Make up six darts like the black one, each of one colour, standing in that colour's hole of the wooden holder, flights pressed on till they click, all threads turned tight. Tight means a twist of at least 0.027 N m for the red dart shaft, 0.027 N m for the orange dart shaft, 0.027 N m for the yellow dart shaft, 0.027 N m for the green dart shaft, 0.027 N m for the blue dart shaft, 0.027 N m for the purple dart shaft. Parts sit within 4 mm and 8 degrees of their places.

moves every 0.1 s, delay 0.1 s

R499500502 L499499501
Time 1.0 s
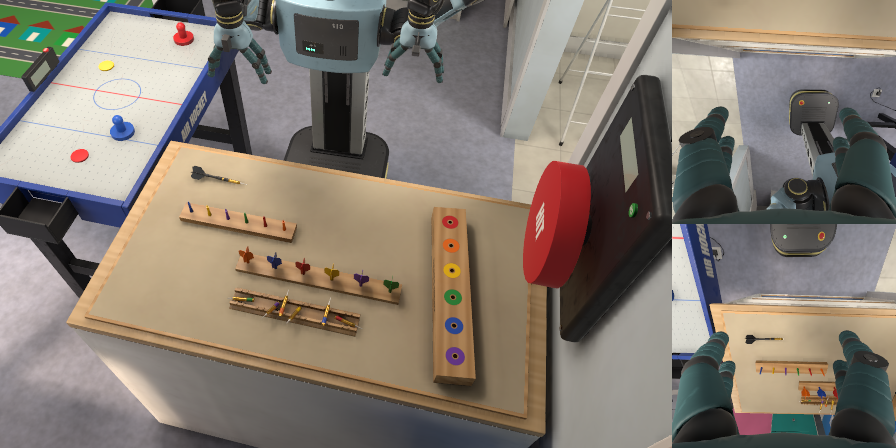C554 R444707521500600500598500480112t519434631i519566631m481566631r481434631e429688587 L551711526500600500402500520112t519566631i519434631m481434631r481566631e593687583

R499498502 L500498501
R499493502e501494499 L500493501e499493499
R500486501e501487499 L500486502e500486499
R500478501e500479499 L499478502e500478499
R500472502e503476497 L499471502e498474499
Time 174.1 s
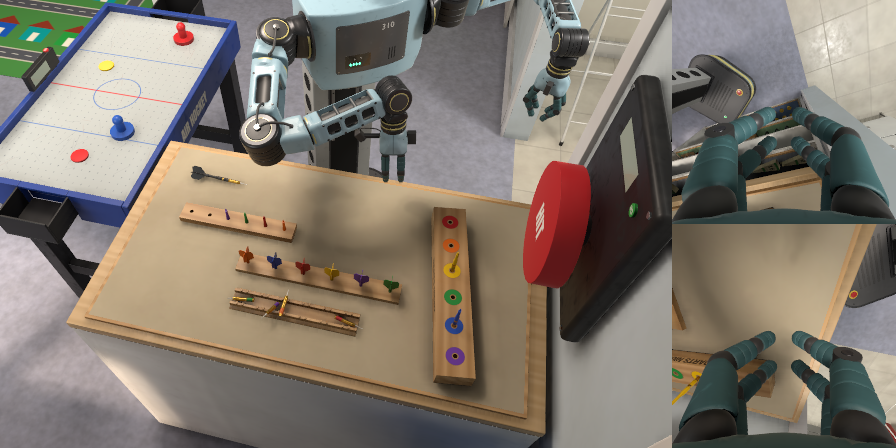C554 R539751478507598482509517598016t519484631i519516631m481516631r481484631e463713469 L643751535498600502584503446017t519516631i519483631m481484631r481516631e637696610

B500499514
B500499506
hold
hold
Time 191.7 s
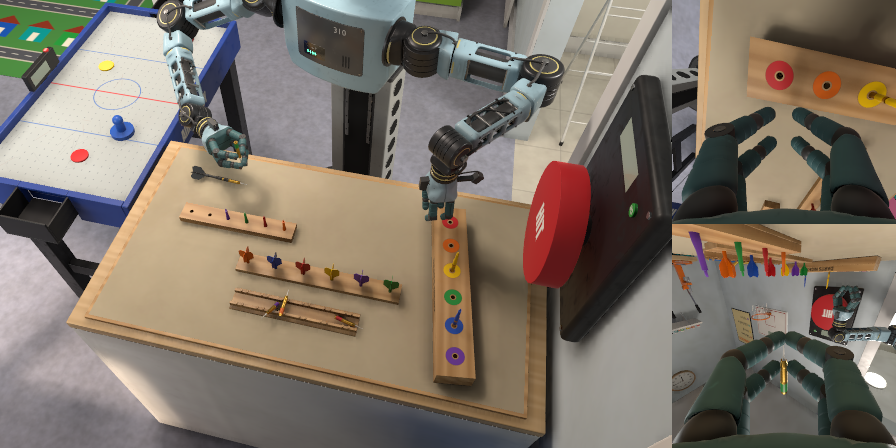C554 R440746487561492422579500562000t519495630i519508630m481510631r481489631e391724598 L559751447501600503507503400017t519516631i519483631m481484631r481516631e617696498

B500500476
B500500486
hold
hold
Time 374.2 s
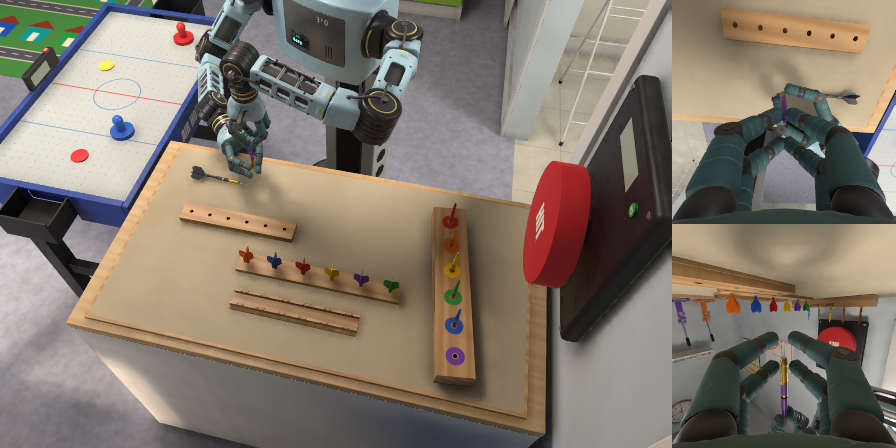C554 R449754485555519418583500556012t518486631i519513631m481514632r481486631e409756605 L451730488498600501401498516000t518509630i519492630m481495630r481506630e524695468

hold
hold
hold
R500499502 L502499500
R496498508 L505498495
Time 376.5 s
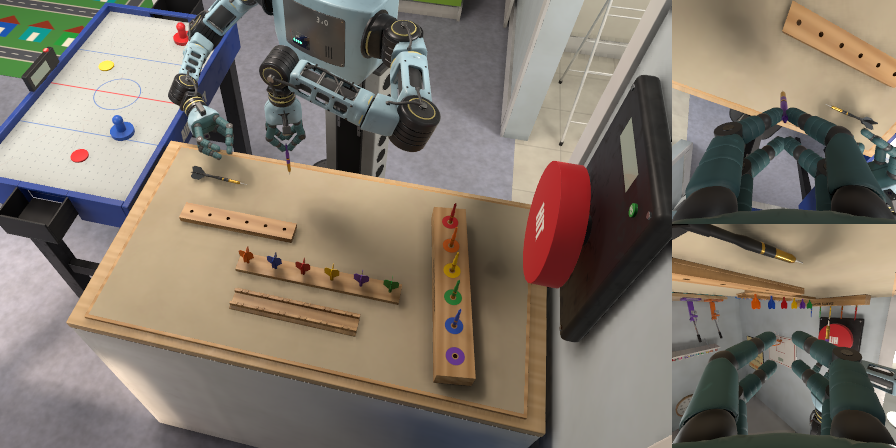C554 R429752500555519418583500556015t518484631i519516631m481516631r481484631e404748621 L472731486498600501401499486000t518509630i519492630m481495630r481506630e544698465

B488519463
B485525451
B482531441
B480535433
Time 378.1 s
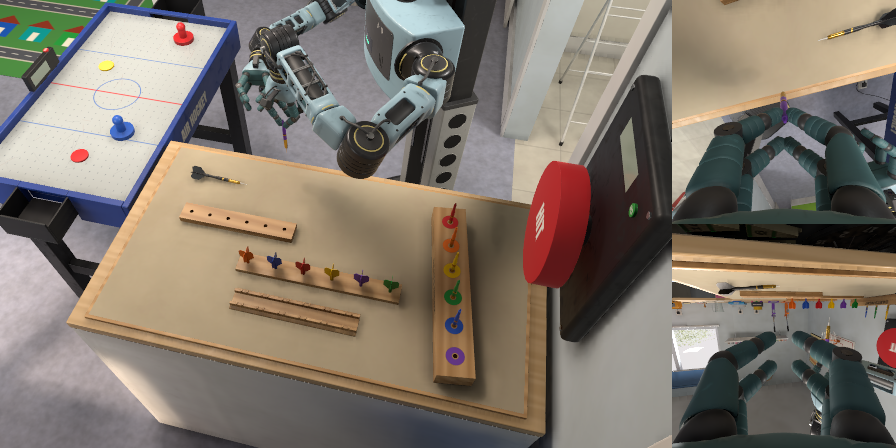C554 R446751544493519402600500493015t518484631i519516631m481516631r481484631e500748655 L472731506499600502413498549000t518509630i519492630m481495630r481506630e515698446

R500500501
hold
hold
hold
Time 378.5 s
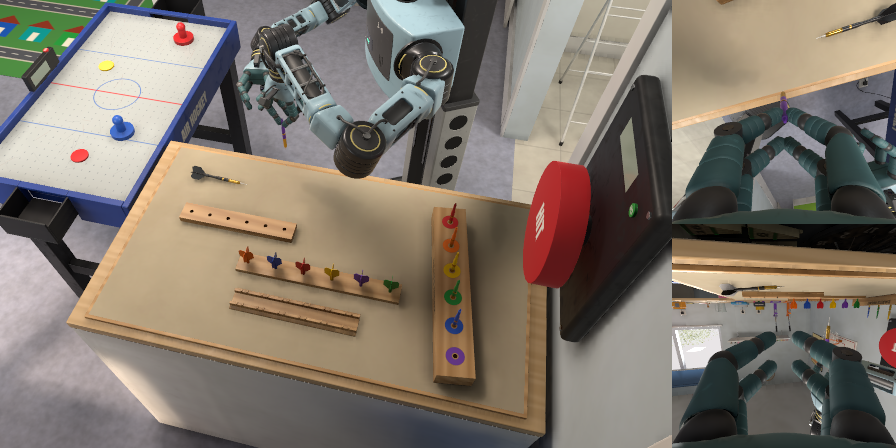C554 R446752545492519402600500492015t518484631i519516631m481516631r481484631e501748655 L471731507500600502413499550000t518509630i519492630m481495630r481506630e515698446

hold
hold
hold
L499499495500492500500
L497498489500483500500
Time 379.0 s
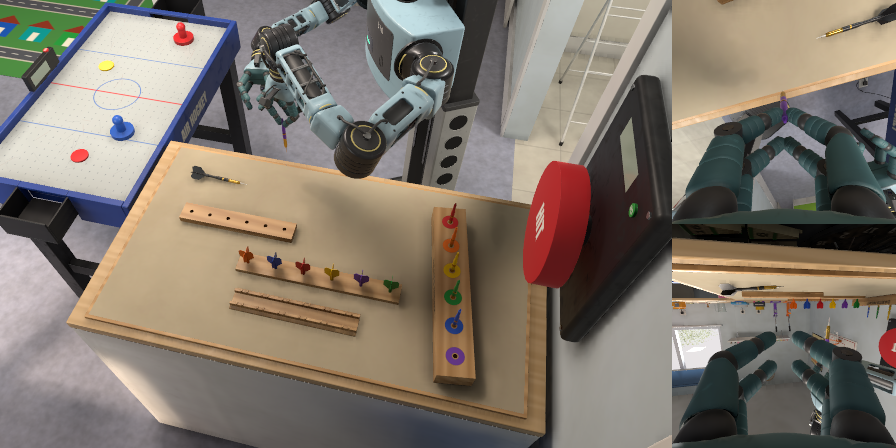C554 R446752544492519402600500492015t518484631i519516631m481516631r481484631e501748655 L472731507499600502413499550000t518509630i519492630m481495630r481506630e515698446

L492498478500467501500
L489497469500454501500
L486497460500442501500
L485496455500437501500t500487494i500521489e519496488
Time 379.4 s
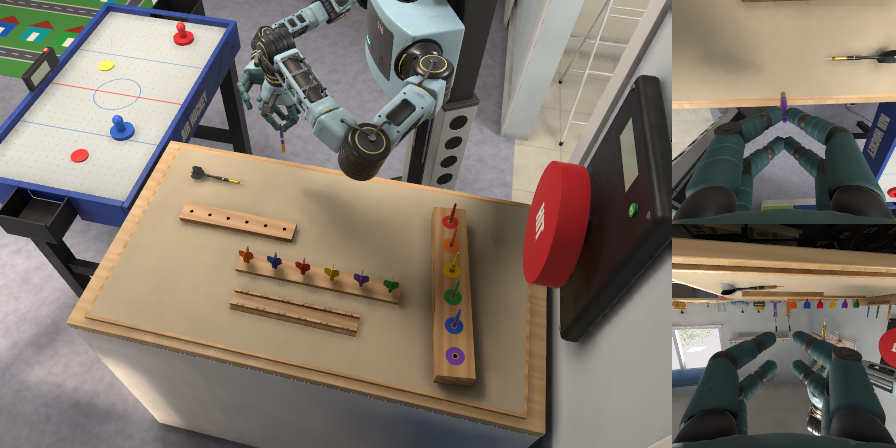C554 R446752545492519402600500492015t518484631i519516631m481516631r481484631e502748655 L469731501498600502402498520000t518509630i519492630m481495630r481506630e518698444

L486496452501434501500
L488495450501434501500
L491495449501433501500
L494496448501434501500
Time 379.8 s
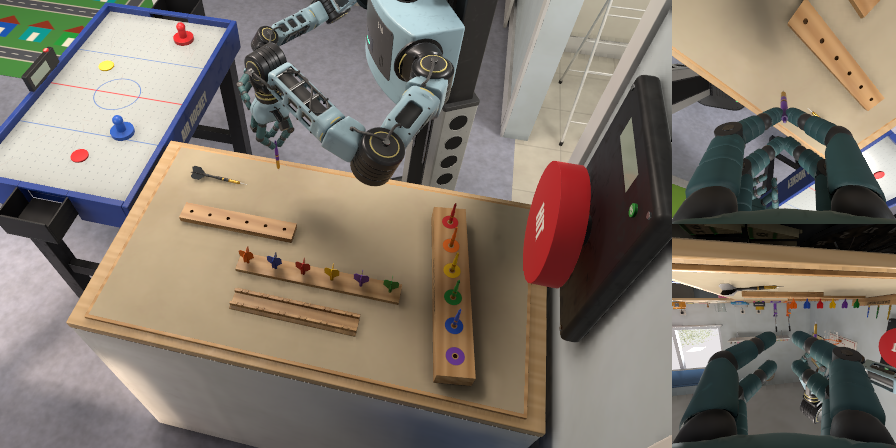C554 R446752544492519402600500492015t518484631i519516631m481516631r481484631e502748655 L464730485497600501415498447000t518509630i519492630m481495630r481506630e524697440

L497496447501433502500
L500496446501434502500e522498491
L503496445501433502500e521497492
L506496445502434502500e520498493
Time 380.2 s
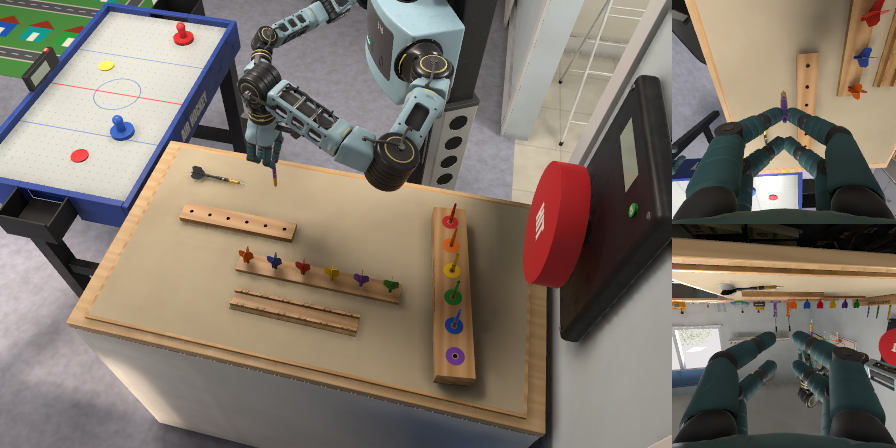C554 R446752544492519402600500492015t518484631i519516631m481516631r481484631e502748655 L462729467495600500479499402000t518509630i519492630m481495630r481506630e531697437

L509497446502434502500e520497494
L512497446502434502500
L515497446502433502500
L518497445502433503500
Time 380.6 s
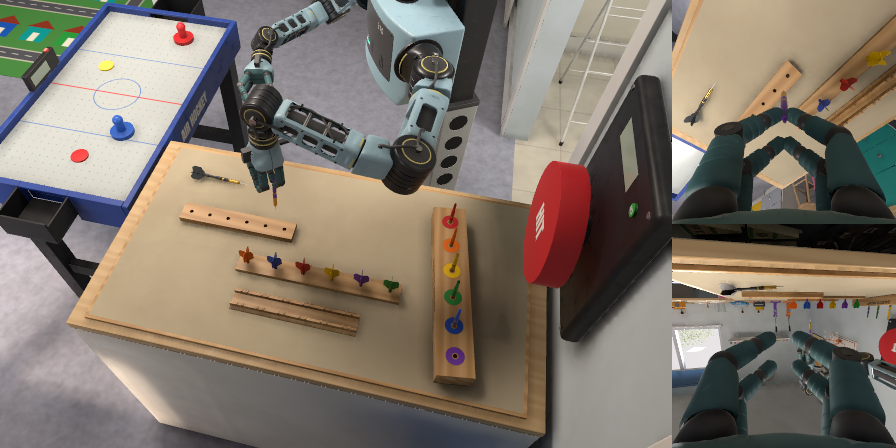C554 R446752544492519402600500492015t518484631i519516631m481516631r481484631e501749655 L464728447494600498554502416000t518509630i519492630m481495630r481506630e539696434

L521497446503433503500
L524498447503434503500
L527498449503434503500
L530499450503434503500
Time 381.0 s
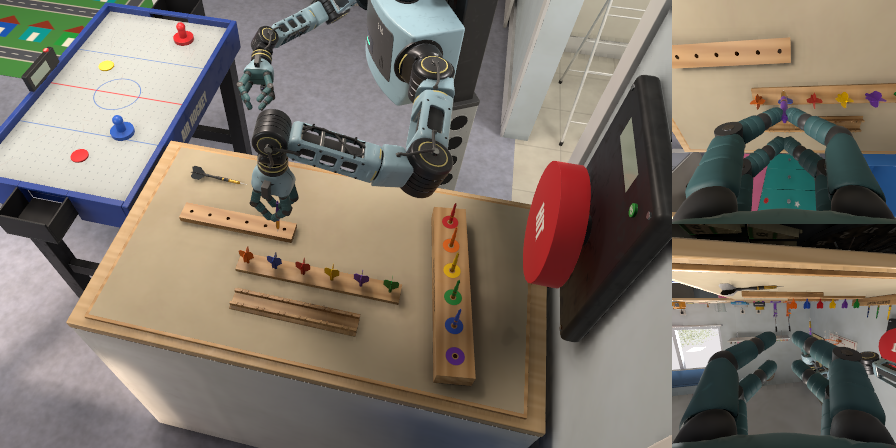C554 R446752544492519402600500492015t518484631i519516631m481516631r481484631e501749655 L470727428493600497598506480000t518509630i519492630m481495630r481506630e546696432

L534499451503433503500
L536500452503433503500
L538500454503434503500
L540501456503434503500
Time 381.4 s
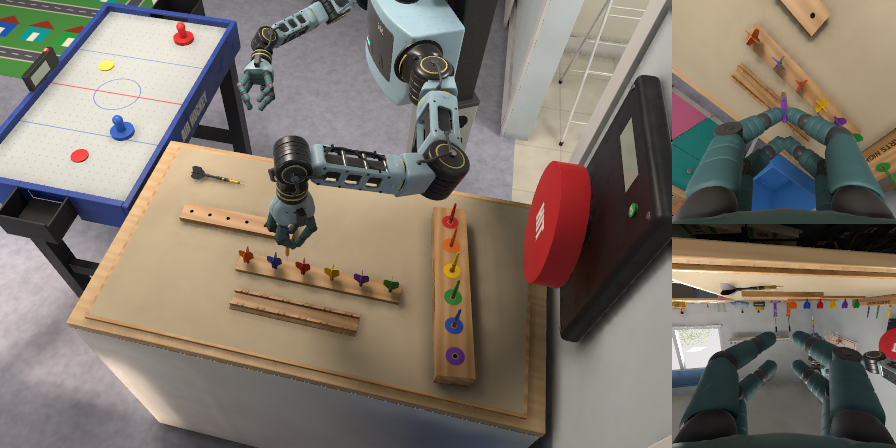C554 R446752544492519402600500492015t518484631i519516631m481516631r481484631e501749655 L480727411493600495582509556000t518509630i519492630m481495630r481506630e555697432

L543501458503434503500
L546502460503433503500
L548503462503433503500
L549503464503434503500
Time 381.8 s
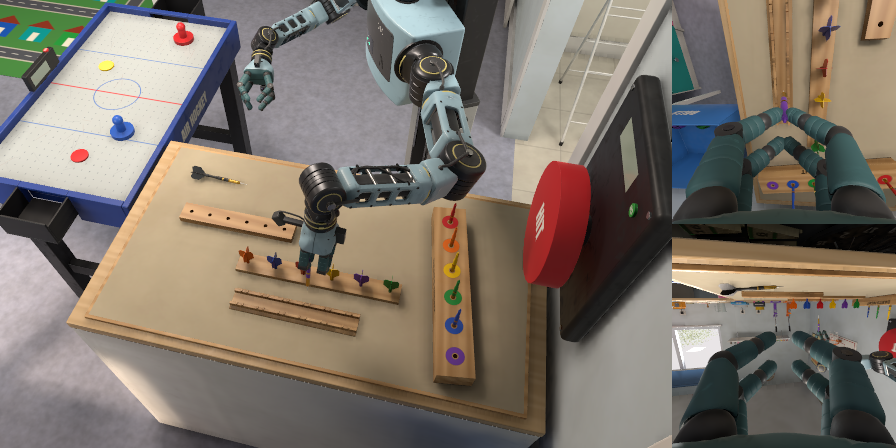C554 R446752544492519402600500492015t518484631i519516631m481516631r481484631e501749655 L494728395493600494518507598000t518509630i519492630m481495630r481506630e563697432

L551504467503434502500
L553504469503434502500
L556506472503433502500
L558506474503433503500
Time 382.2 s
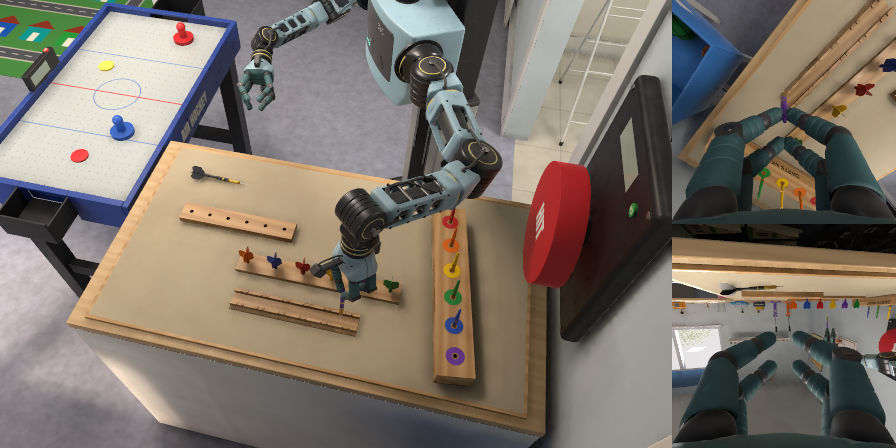C554 R446752544492519402600500492015t518484631i519516631m481516631r481484631e501749655 L511729383495600494443502582000t518509630i519492630m481495630r481506630e571697433

L559507477503434502500
L556507480503437502500e520501505
L540505487502456501500e512502503
Le506503502
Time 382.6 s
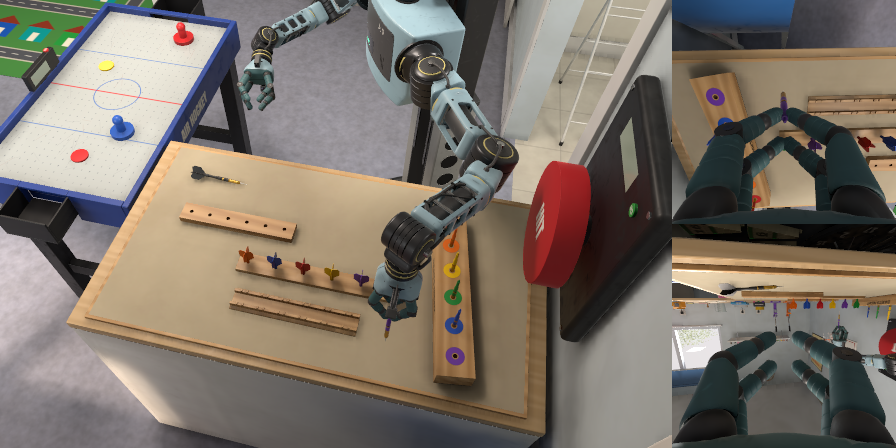C554 R446752544492519402600500492015t518484631i519516631m481516631r481484631e501749655 L531732374496600495402497518000t518509630i519492630m481495630r481506630e579696435

L506500499500493500500
hold
hold
L501499502499500499500
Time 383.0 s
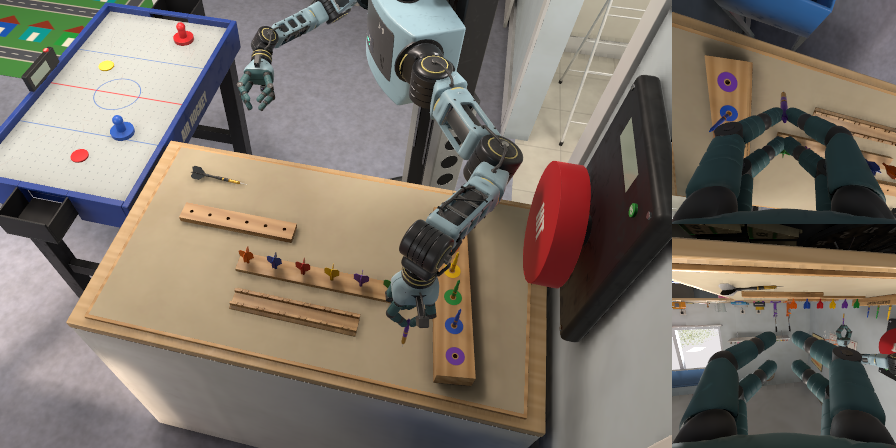C554 R446752544492519402600500492015t518484631i519516631m481516631r481484631e501748655 L536733372496600496400496497000t518509630i519492630m481495630r481506630e580697436

hold
hold
L501499501500500500500
hold
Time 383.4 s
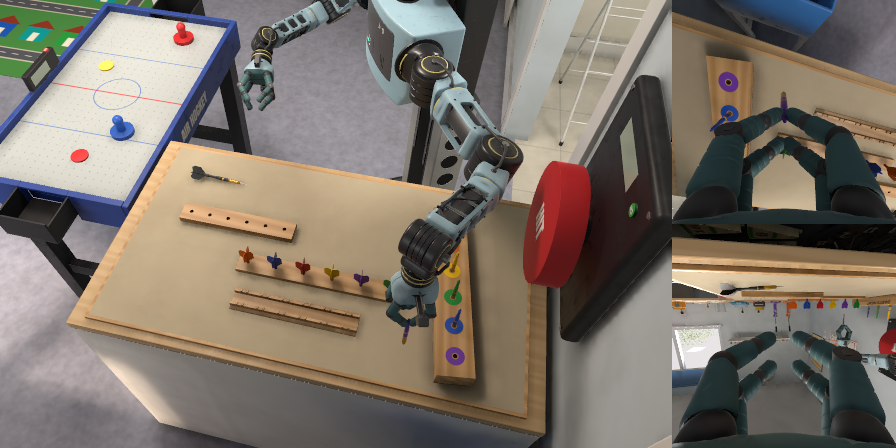C554 R446752544492519402600500492015t518484631i519516631m481516631r481484631e501748655 L536733372497600495400497497000t518509630i519492630m481495630r481506630e580697436

hold
hold
L500498502
L504499501500496500500
L521502497501478501500
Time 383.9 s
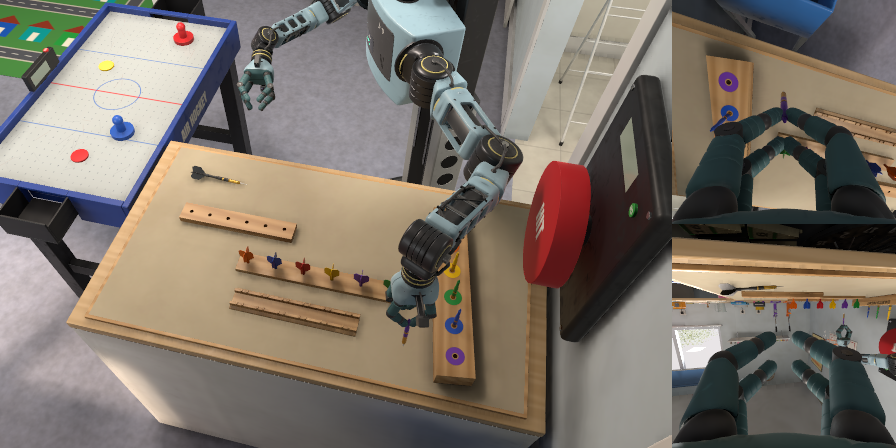C554 R446752544492519402600500492015t518484631i519516631m481516631r481484631e501748655 L536733372497600495400497497000t518509630i519492630m481495630r481506630e580697436

L541506493502458502500
L555509491503444502500
L558510491503442501500
L548508492503452500500
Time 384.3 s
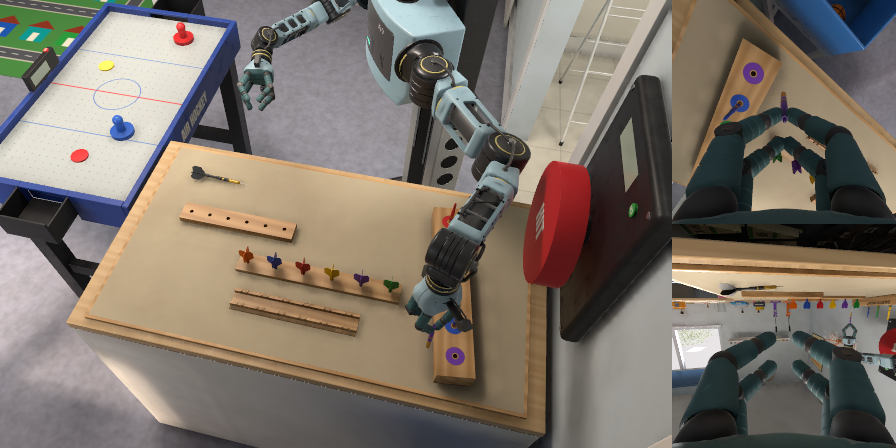C554 R446752544492519402600500492015t518484631i519516631m481516631r481484631e501748655 L549735369497600497413496451000t518509630i519492630m481495630r481506630e584697437

L535505494502465500500
L520502497501480500500
hold
hold
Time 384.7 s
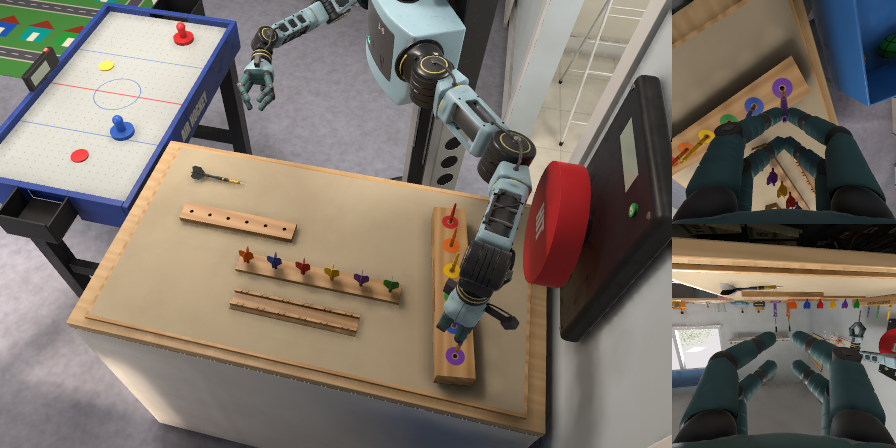C554 R446752544492519402600500492015t518484631i519516631m481516631r481484631e501748655 L560738367498600498438497421000t518509630i519492630m481495630r481506630e587697439

hold
hold
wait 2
L499498503
Li500522488
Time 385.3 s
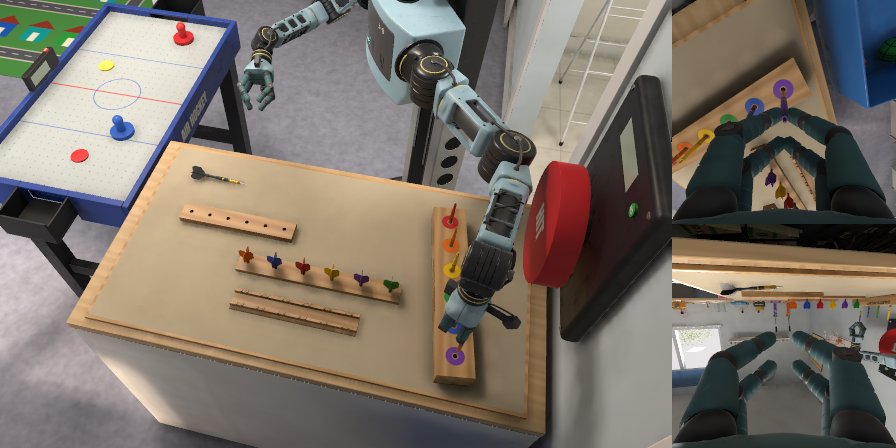C554 R446752544492519402600500492015t518484631i519516631m481516631r481484631e501748655 L561738367498600498439498421000t518509630i519492630m481495630r481506630e587696439

hold
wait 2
L501501501
L501503501
L500506501
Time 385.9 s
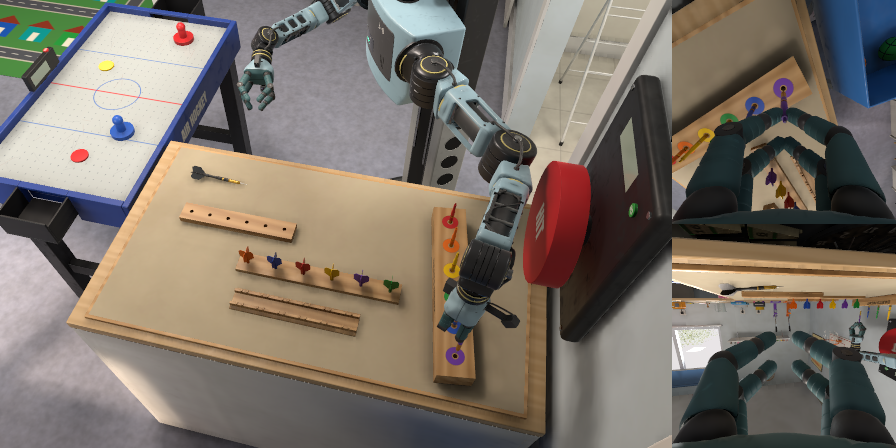C554 R446752544492519402600500492015t518484631i519516631m481516631r481484631e501748655 L560737367498600498439498421000t518509630i519492630m481495630r481506630e588696439

L500509501501500500500
L500512501
L500513501
L501512501
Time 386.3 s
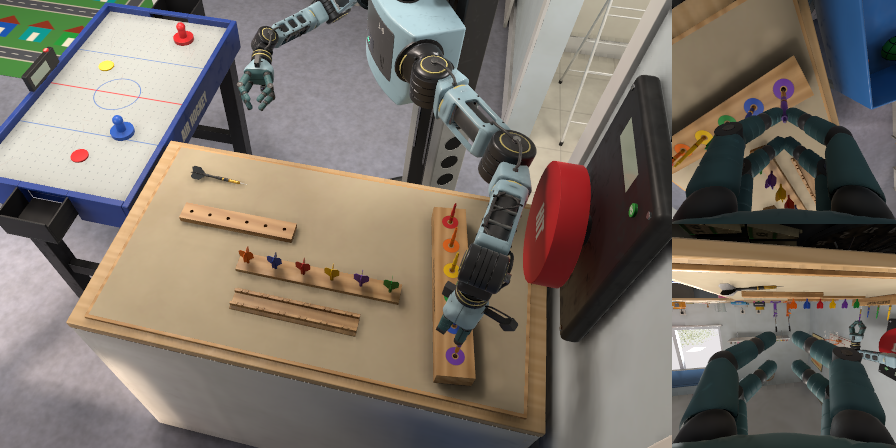C554 R446752544492519402600500492015t518484631i519516631m481516631r481484631e501748655 L560741367498600499439498421000t518509630i519492630m481495630r481506630e588697439

L501508501
L501504502
hold
hold
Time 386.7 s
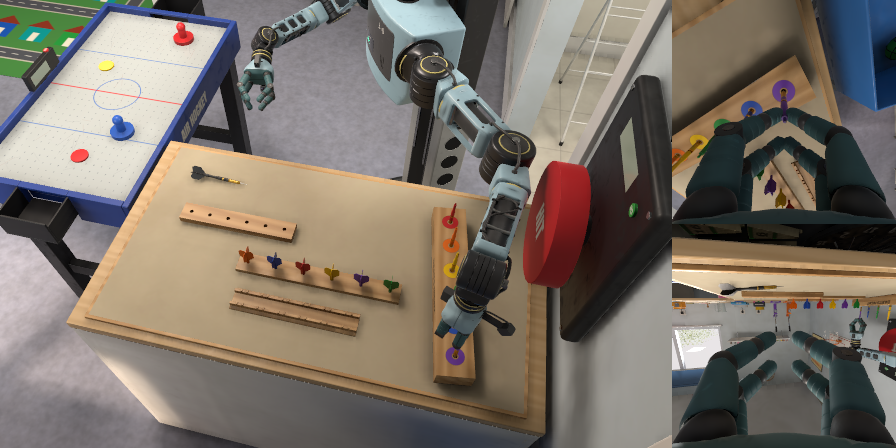C554 R446752544492519402600500492015t518484631i519516631m481516631r481484631e501748655 L560744367498600499439498421000t518509630i519492630m481495630r481506630e588697439

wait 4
L501499500
hold
L501500500
L501500500
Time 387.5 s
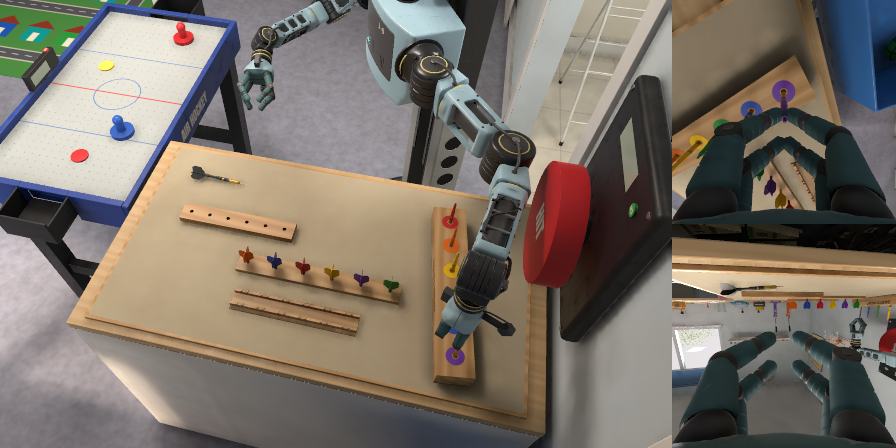C554 R446752544492519402600500492015t518484631i519516631m481516631r481484631e501748655 L560744367498600499439498421000t518509630i519492630m481495630r481506630e588697439

hold
hold
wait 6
L501500502
L501501502
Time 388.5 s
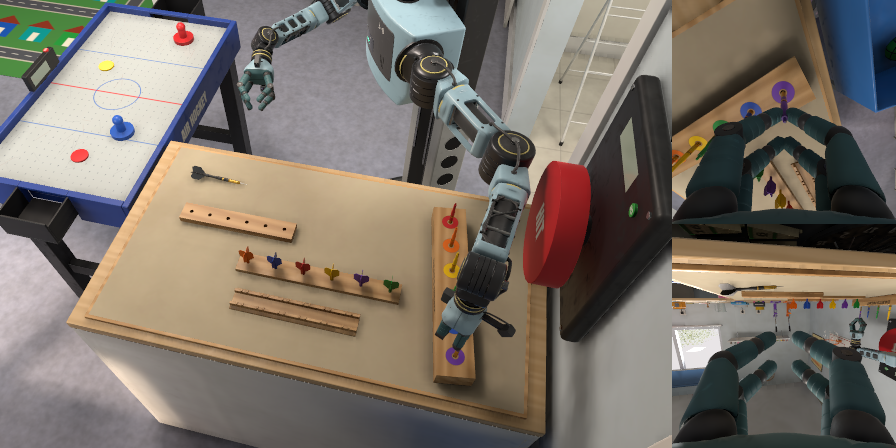C554 R446752544492519402600500492015t518484631i519516631m481516631r481484631e501748655 L560745367498600499439498421000t518509630i519492630m481495630r481506630e588697439

L501503502
L501507501
L501511501
L501512501
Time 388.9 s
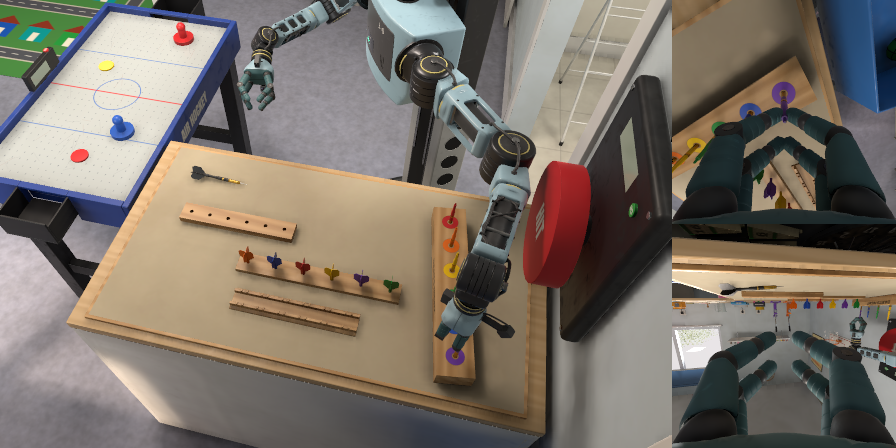C554 R446752544492519402600500492015t518484631i519516631m481516631r481484631e501748655 L561747367498600499439498421000t518509630i519492630m481495630r481506630e588697439

L501512501
L501509501
L500506501e501504500
Le500504500
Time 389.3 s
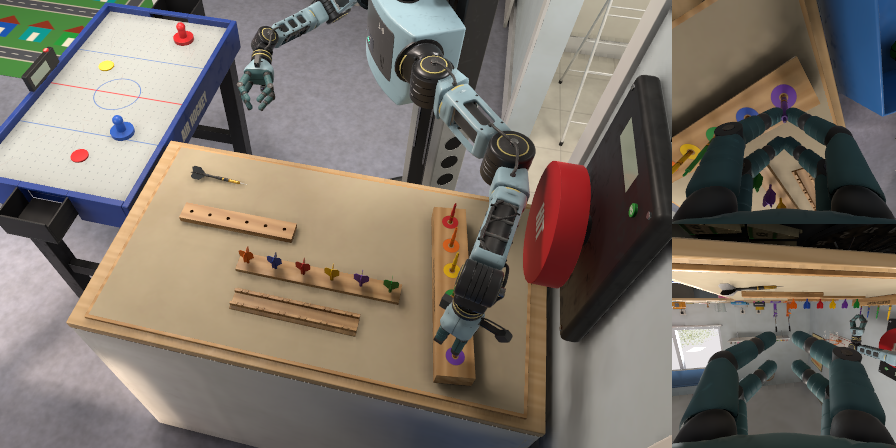C554 R446752544492519402600500492015t518484631i519516631m481516631r481484631e501748655 L561751367498600499439498421000t518509630i519492630m481495630r481506630e588698439

hold
L501501501
hold
hold
L502501502500511500500
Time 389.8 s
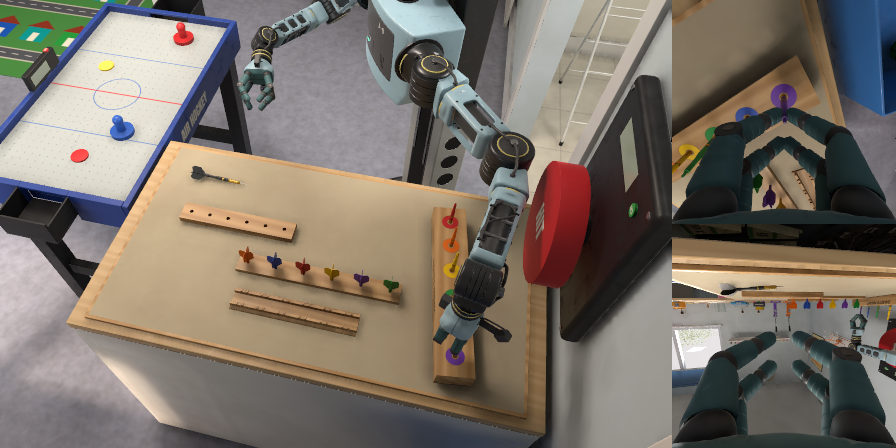C554 R446752544492519402600500492015t518484631i519516631m481516631r481484631e501748655 L560751367498600499439498421000t518509630i519492630m481495630r481506630e588699439

L504501503500525500500
L507501505500545500500
L509501505500560500500
L511501504500569499500
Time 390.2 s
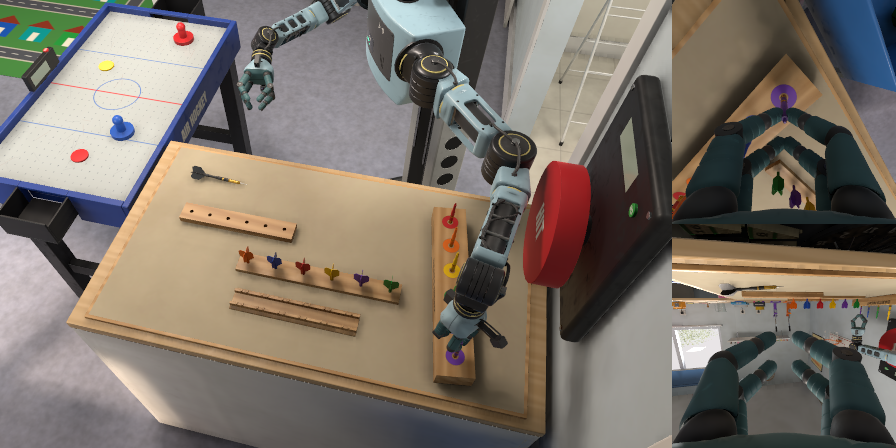C554 R446752544492519402600500492015t518484631i519516631m481516631r481484631e501749655 L562751368498600499416498445000t518509630i519492630m481495630r481506630e589699439

L512501503500573499500
L513501500501574500500
L512501498501575500500
L511501495501575500500e495502497
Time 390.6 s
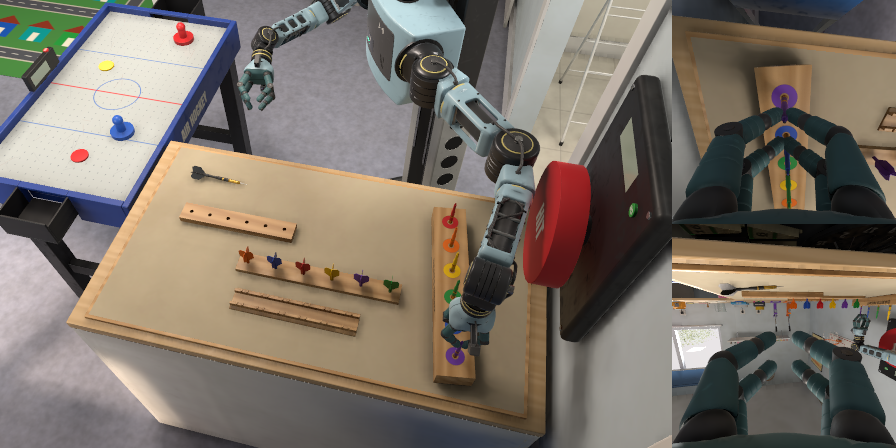C554 R446752544492519402600500492015t518484631i519516631m481516631r481484631e501749655 L566751368499600501404499526000t518509630i519492630m481495630r481506630e591698440

L509501493500575499500e493503496
L508501491500574499500
L506501490500574499500
L503501490501574499500
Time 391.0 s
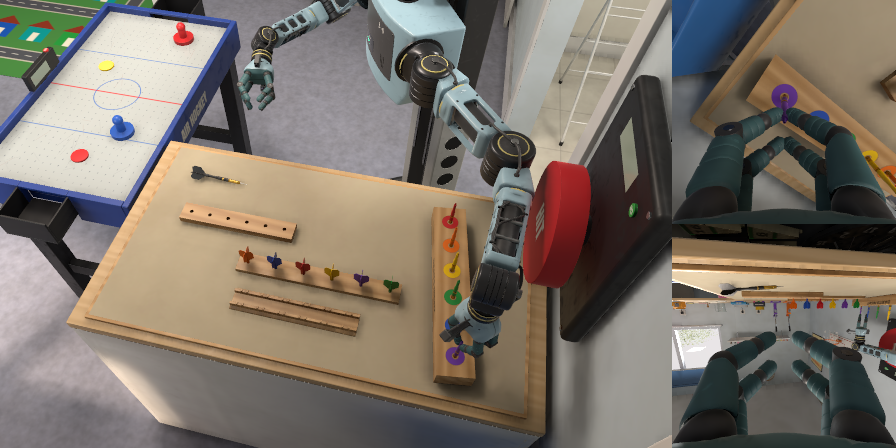C554 R446752544492519402600500492015t518484631i519516631m481516631r481484631e501748655 L568751366500600501458499591000t518509630i519492630m481495630r481506630e588698439

L500501489501574499500
L498501490500575499500
L495501490500575499500
L493501492500575499500
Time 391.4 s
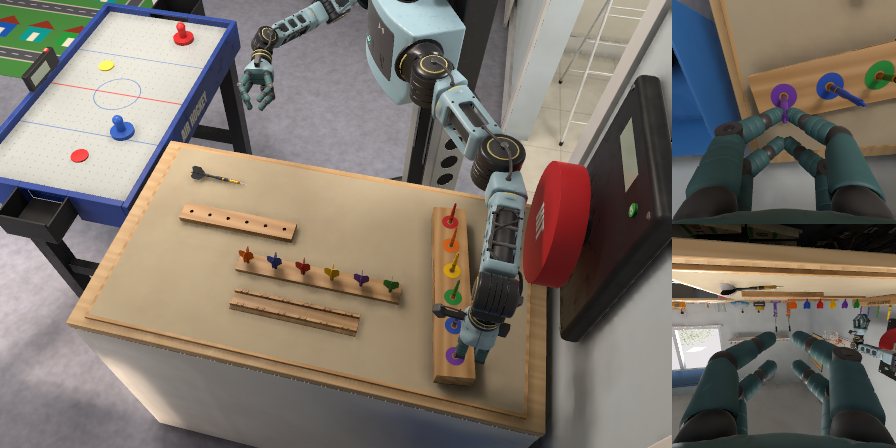C554 R446752544492519402600500492015t518484631i519516631m481516631r481484631e501748655 L568751362501600501543499590000t518509630i519492630m481495630r481506630e583698437

L492501493500574499500
L490501495500574499500
L490501497500574500500
L489502500500575500500
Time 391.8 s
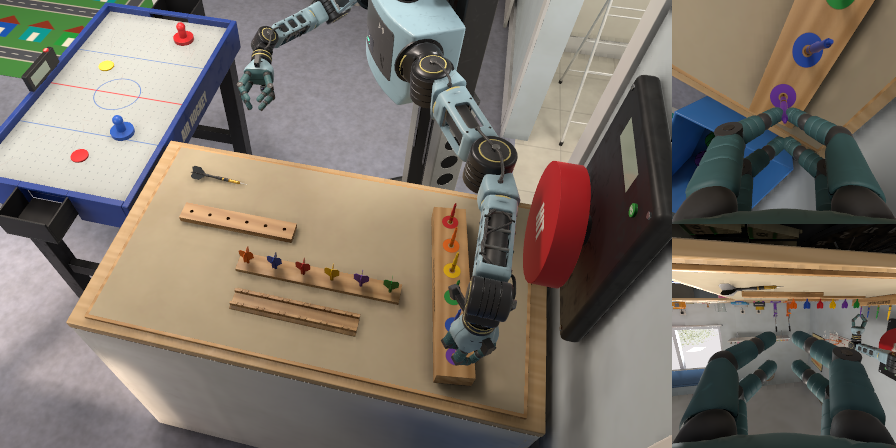C554 R446752544492519402600500492015t518484631i519516631m481516631r481484631e501748655 L565751360502600499597498525000t518509630i519492630m481495630r481506630e579698435

L490502503500575500500
L490501505500575500500
L491501507500574500500e512502504
L493502509499574500500e515502505
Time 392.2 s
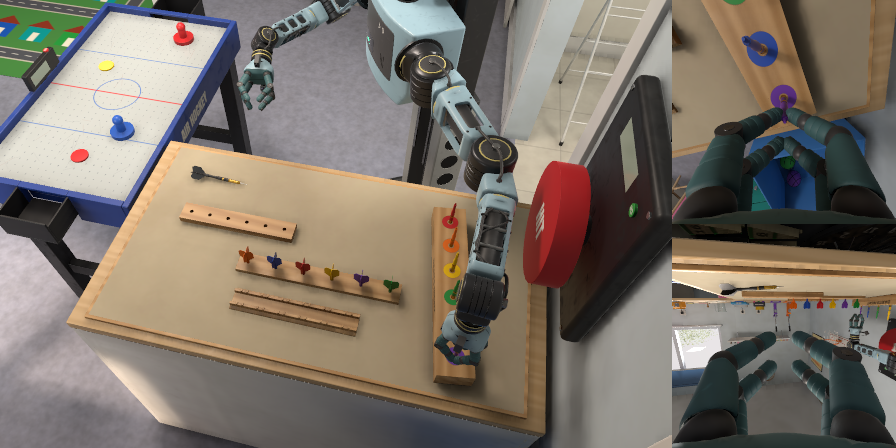C554 R446752544492519402600500492015t518484631i519516631m481516631r481484631e501748655 L561751360501600499581498442000t518509630i519492630m481495630r481506630e579697435

L495502511499574500500e517502506
L498502512500575500500e516502506
L500502511500571500500
L501502508500550500500
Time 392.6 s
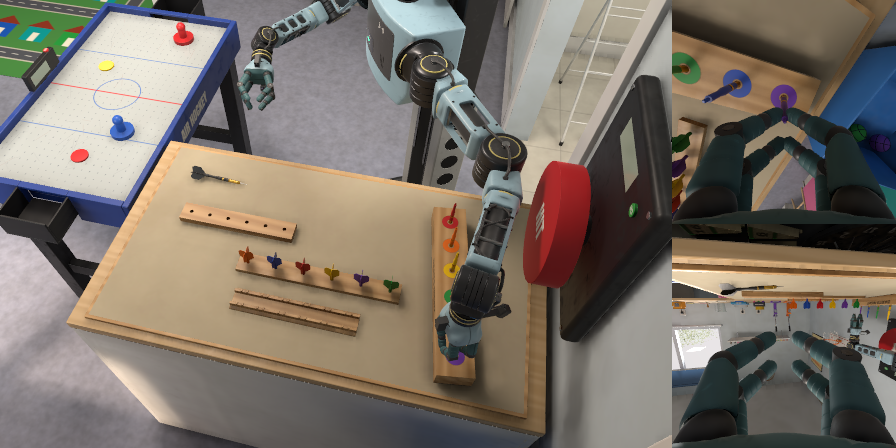C554 R446752544492519402600500492015t518484631i519516631m481516631r481484631e501748655 L560751364500600498508498400000t518509630i519492630m481495630r481506630e584698437

L501501505500527500500
hold
hold
hold
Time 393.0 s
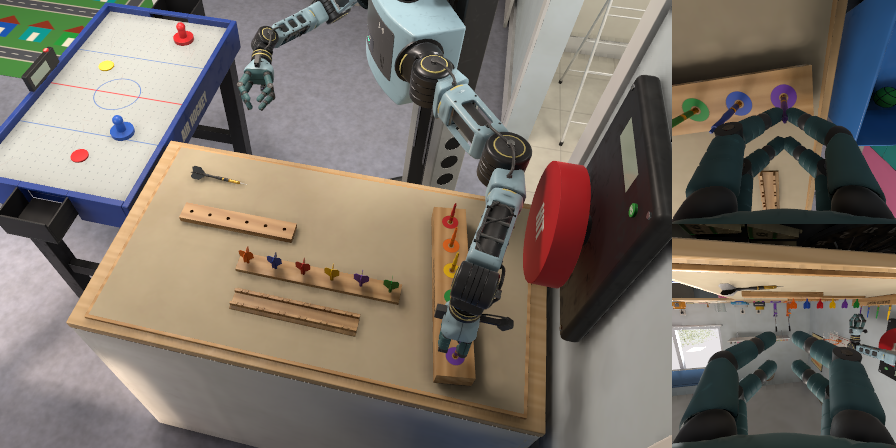C554 R446752544492519402600500492015t518484631i519516631m481516631r481484631e501748655 L560751365499600498475498403000t518509630i519492630m481495630r481506630e586698438

hold
Lt500494497i500512494m500510495r500490495
Lt500499500i500500499m500501500r500501500
Lt500502500i500498500m500498500r500502500
Lt500504500i500496500m500496500r500504500
Lt500508500i500492500m500490500r500508500
Lt500509500i500491500m500490500r500509500
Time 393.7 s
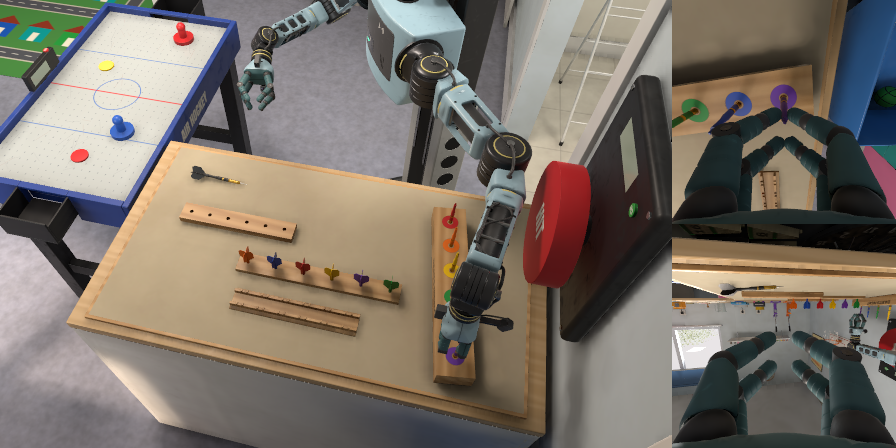C554 R446752544492519402600500492015t518484631i519516631m481516631r481484631e501748655 L560752365499600498474498403005t518511630i519490630m481493630r481508630e586698438

Lt500505501i500494501r500507501
Lm500495501r500504501
hold
Lr500502500
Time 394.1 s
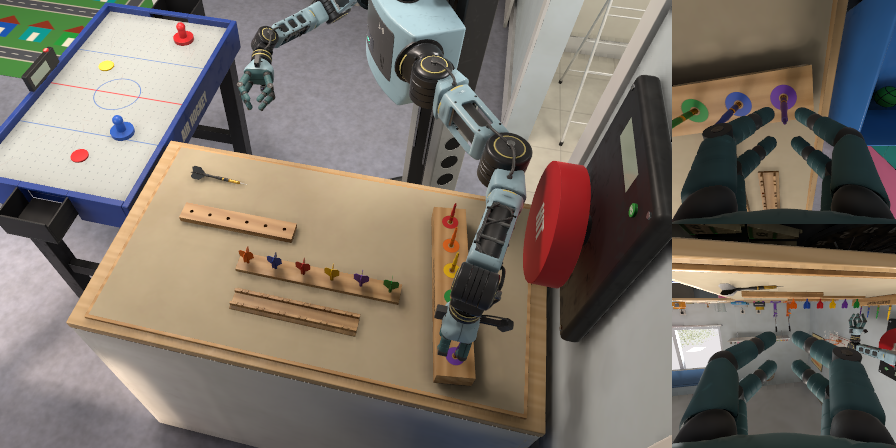C554 R446752544492519402600500492015t518484631i519516631m481516631r481484631e501748655 L560752365499600498475498403020t518519631i519482631m481483631r481517631e587698438

L501497501r500501500
L501493501
L501487501
L500481501
L498480503500499500500
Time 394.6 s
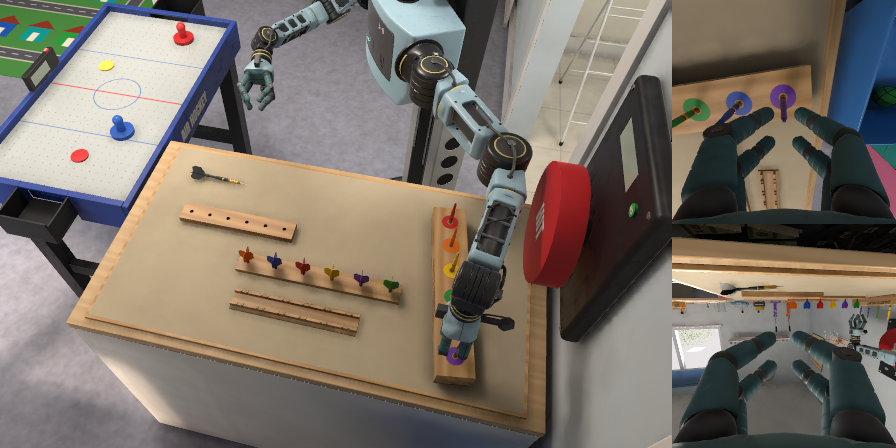C554 R446752544492519402600500492015t518484631i519516631m481516631r481484631e501748655 L560750365499600498475498403020t518518631i519482631m481482631r481518631e587698438

L495483507500497500500
L486488514500491500500
L474492524501484500500
L462496534501476500500
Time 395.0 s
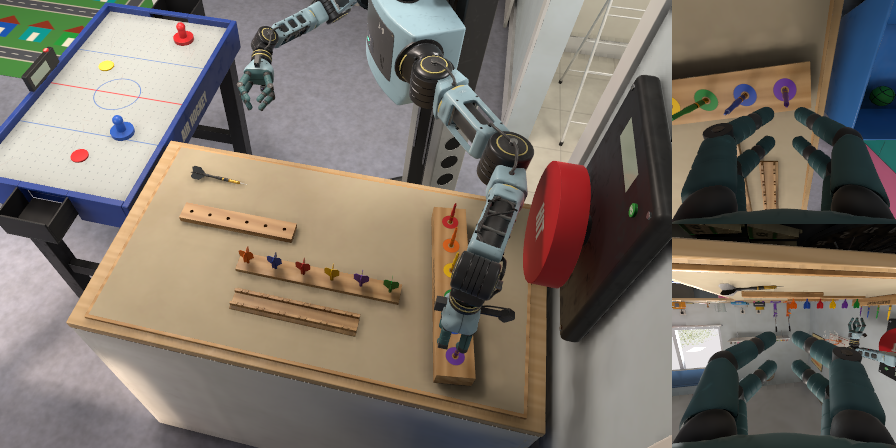C554 R446752544492519402600500492015t518484631i519516631m481516631r481484631e501748655 L558744367499600498478498402020t518518631i519482631m481482631r481518631e587697438

L453501543501471501500
L448507548501467501500
L446512550501466501500
L446516550502465501500e497504497
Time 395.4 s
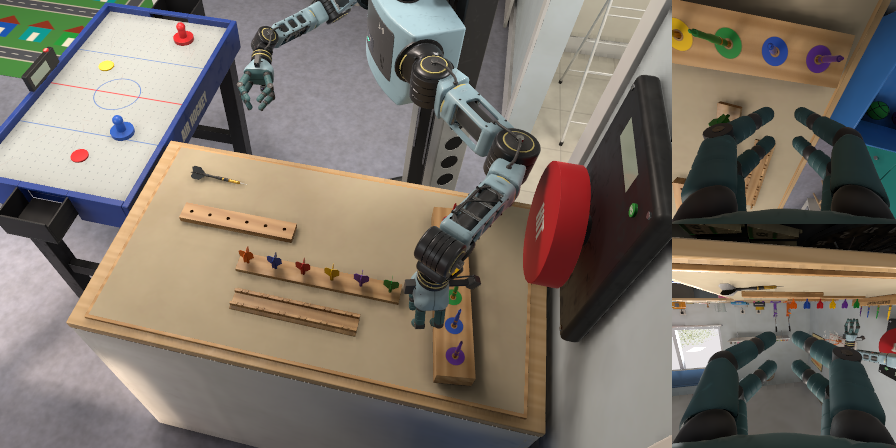C554 R446752544492519402600500492015t518484631i519516631m481516631r481484631e501748655 L541745381500600498514498401020t518518631i519482631m481482631r481518631e591697440

L447520550502466501500e492504495
L450523548501467501500e488504493
L453525546501469501500
L461523540501473501500
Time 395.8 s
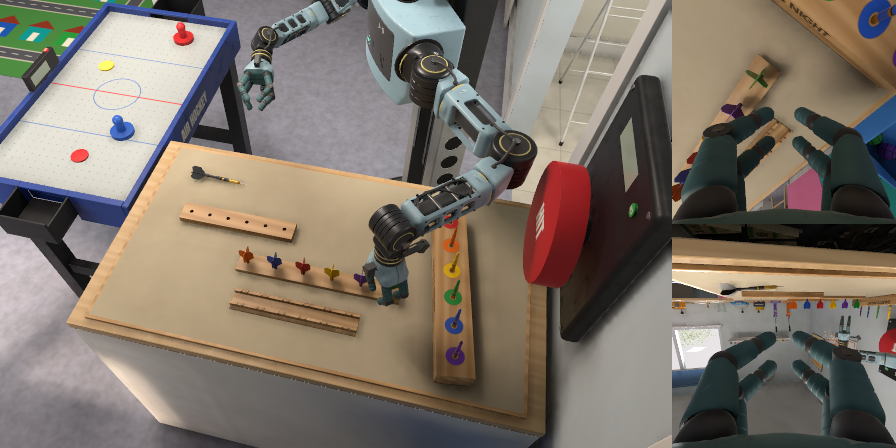C554 R446752544492519402600500492015t518484631i519516631m481516631r481484631e501748655 L525751396501600498548498412020t518518631i519482631m481482631r481518631e589698439

L470519531501480501500
L481513521501487501500
hold
hold
